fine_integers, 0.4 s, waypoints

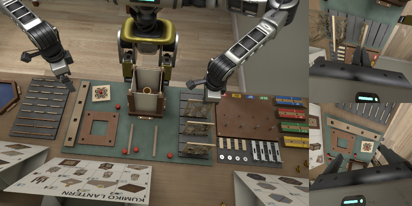R 406 -263 1083, 0 0 -100, -87 -50 0, 110. L 430 267 1026, 1 1 -100, -100 1 -1, 4. Base. Camera 822 78 1746, -45 -1 -89, -8 100 3
40643,-26291,108288,27172,-15709,8,11000,43004,26711,102628,-22038,22277,-11,387,0,0,0

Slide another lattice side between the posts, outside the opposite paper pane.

40653,-26294,108297,27171,-15708,4,11000,47058,17477,114053,-22031,22286,-9,0,-21,0,0
